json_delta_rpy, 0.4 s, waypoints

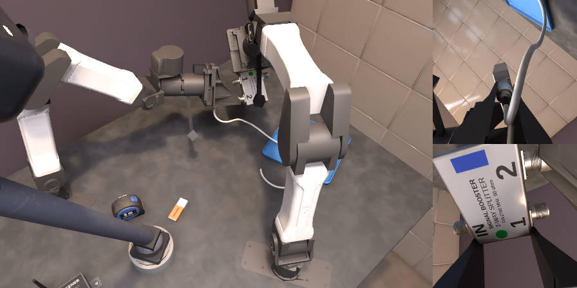R 467 -103 199, 60 32 -73, -49 87 -3, 59. L 390 -89 153, 43 -89 -14, 75 44 -49, 19. Camera -240 -221 783, 60 17 -78, 28 -96 0

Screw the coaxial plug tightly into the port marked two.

{"right": {"position": {"x": -0.4, "y": 0.7, "z": 0.0}, "rotation": {"roll": 0.2, "pitch": 0.1, "yaw": 0.0}, "grip": 0.66}, "left": {"position": {"x": 0.6, "y": 1.5, "z": 0.0}, "rotation": {"roll": 26.2, "pitch": -36.3, "yaw": -6.8}, "grip": 0.12}}
